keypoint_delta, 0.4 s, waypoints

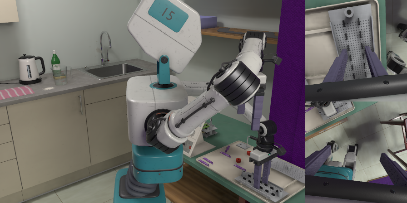R 312 415 968, 0 100 0, 6 0 -100, 128. L 446 792 1136, 0 100 0, -81 0 -58, 46. Base. Camera 821, -1 34 94, 100 2 0

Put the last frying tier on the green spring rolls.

L500500500515500511484500489 B500500500
